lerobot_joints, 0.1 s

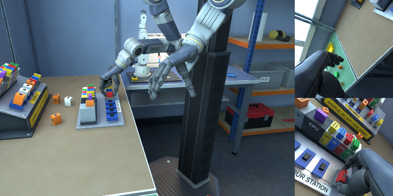R joints 16 -27 -29 117 -34 -62 37, 340 -161 848, 0 0 -100, 93 -38 0, 15, tips 14 26 124, 15 68 124, 7 45 62, -10 42 56, -22 42 51. L joints -81 30 116 142 0 -93 -77, 341 280 1003, 15 36 -92, -92 38 0, 96, tips 15 12 123, 21 -106 124, 4 -106 125, -13 -107 122, -28 -104 102. Torso joints 658. Base. Camera 727 716 1244, -52 -75 -40, -83 56 3
{"right_j1.pos": 15.9, "right_j2.pos": -26.7, "right_j3.pos": -29.2, "right_j4.pos": 117.0, "right_j5.pos": -34.0, "right_j6.pos": -62.2, "right_j7.pos": 36.6, "right_grip.pos": 16, "right_thumb_x.pos": 14.4, "right_thumb_y.pos": 26.1, "right_thumb_z.pos": 124.0, "right_index_x.pos": 15.0, "right_index_y.pos": 68.1, "right_index_z.pos": 124.3, "right_middle_x.pos": 6.6, "right_middle_y.pos": 45.2, "right_middle_z.pos": 62.2, "right_ring_x.pos": -10.3, "right_ring_y.pos": 41.9, "right_ring_z.pos": 56.2, "right_little_x.pos": -22.0, "right_little_y.pos": 42.1, "right_little_z.pos": 51.1, "left_j1.pos": -80.8, "left_j2.pos": 29.9, "left_j3.pos": 115.7, "left_j4.pos": 141.6, "left_j5.pos": 0.3, "left_j6.pos": -93.0, "left_j7.pos": -77.0, "left_grip.pos": 100, "left_thumb_x.pos": 15.0, "left_thumb_y.pos": 12.0, "left_thumb_z.pos": 123.1, "left_index_x.pos": 21.1, "left_index_y.pos": -105.7, "left_index_z.pos": 124.2, "left_middle_x.pos": 4.0, "left_middle_y.pos": -106.2, "left_middle_z.pos": 125.3, "left_ring_x.pos": -12.5, "left_ring_y.pos": -106.9, "left_ring_z.pos": 121.5, "left_little_x.pos": -28.1, "left_little_y.pos": -104.4, "left_little_z.pos": 102.2, "t1.pos": 657.8, "forward.pos": 0.0, "left.pos": 0.0, "turn_left.pos": 0.0}

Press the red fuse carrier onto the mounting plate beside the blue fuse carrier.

{"right_j1.pos": 15.9, "right_j2.pos": -26.6, "right_j3.pos": -29.1, "right_j4.pos": 117.5, "right_j5.pos": -33.7, "right_j6.pos": -62.6, "right_j7.pos": 36.2, "right_grip.pos": 24, "right_thumb_x.pos": 14.4, "right_thumb_y.pos": 19.1, "right_thumb_z.pos": 124.0, "right_index_x.pos": 15.0, "right_index_y.pos": 75.0, "right_index_z.pos": 125.3, "right_middle_x.pos": 6.6, "right_middle_y.pos": 44.2, "right_middle_z.pos": 67.2, "right_ring_x.pos": -10.3, "right_ring_y.pos": 41.9, "right_ring_z.pos": 59.2, "right_little_x.pos": -21.0, "right_little_y.pos": 40.1, "right_little_z.pos": 53.1, "left_j1.pos": -80.8, "left_j2.pos": 30.0, "left_j3.pos": 115.9, "left_j4.pos": 141.6, "left_j5.pos": 0.3, "left_j6.pos": -93.0, "left_j7.pos": -77.1, "left_grip.pos": 100, "left_thumb_x.pos": 15.0, "left_thumb_y.pos": 12.0, "left_thumb_z.pos": 123.1, "left_index_x.pos": 21.1, "left_index_y.pos": -105.7, "left_index_z.pos": 124.2, "left_middle_x.pos": 4.0, "left_middle_y.pos": -106.2, "left_middle_z.pos": 125.3, "left_ring_x.pos": -12.5, "left_ring_y.pos": -106.9, "left_ring_z.pos": 121.5, "left_little_x.pos": -28.1, "left_little_y.pos": -104.4, "left_little_z.pos": 102.2, "t1.pos": 658.0, "forward.pos": -0.1, "left.pos": 0.0, "turn_left.pos": 0.0}
